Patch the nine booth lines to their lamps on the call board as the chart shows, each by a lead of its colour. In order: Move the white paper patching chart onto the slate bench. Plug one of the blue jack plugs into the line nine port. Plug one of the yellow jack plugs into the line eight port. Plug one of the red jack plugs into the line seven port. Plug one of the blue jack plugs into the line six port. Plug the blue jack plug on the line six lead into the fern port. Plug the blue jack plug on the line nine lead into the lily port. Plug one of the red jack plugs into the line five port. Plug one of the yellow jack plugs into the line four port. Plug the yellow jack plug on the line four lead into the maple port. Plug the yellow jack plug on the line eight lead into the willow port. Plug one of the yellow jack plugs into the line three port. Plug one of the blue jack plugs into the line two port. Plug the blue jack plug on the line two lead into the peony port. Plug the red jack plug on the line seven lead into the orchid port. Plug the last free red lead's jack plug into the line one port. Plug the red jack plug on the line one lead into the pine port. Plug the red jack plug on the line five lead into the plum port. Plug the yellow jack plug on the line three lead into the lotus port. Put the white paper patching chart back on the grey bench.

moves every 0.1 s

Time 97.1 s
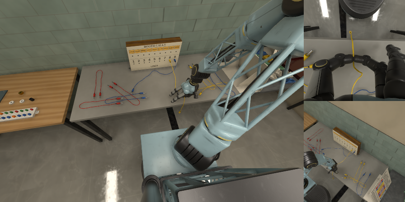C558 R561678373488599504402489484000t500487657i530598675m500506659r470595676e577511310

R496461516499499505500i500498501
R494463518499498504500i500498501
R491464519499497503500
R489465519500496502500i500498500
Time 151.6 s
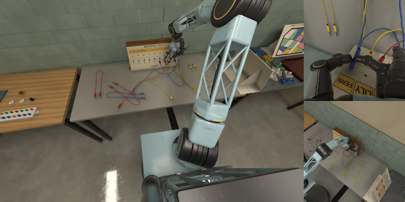C558 R556655468525594523409531471005t500482657i530612667m500510659r470612667e564535354

R499500506t500511494i500492505m500484490r500492505
R498500508t500513494i500493504m500481489r500493504
R497500509t500514493i500493504m500479487r500492504
R497500510i500494503m500478486
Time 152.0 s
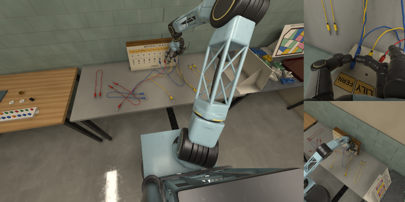C558 R556655470525594523409531471004t500483657i530603672m500510659r470603672e563536355

R497500509t500514492i500495503r500494503
R497500509i500496502r500494503
R497500509
R497500510500501501500
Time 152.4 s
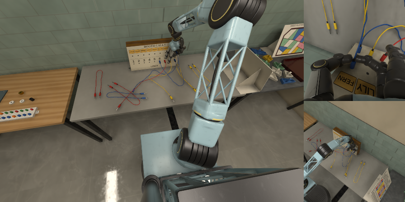C558 R556655472525594523409531471004t500483657i530598675m500510659r470596676e563537357

R497500512
R497500514501501500500i500498500
R500501501500500500500
R499501501
